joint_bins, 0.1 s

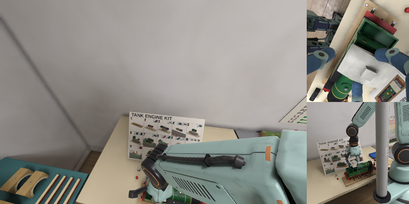R joints -50 -1 138 -12 39 59, 181 219 165, 0 -3 -100, 100 -1 0, 64, tips 0 -45 146, 33 17 148, -33 18 148. Torso joints 256. Base. Camera 58 224 716, 77 12 -63, 16 -99 0

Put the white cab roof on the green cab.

128 128 128 128 128 130 88 128 128 128 128 128 128 128 128 128 128 128 128 128
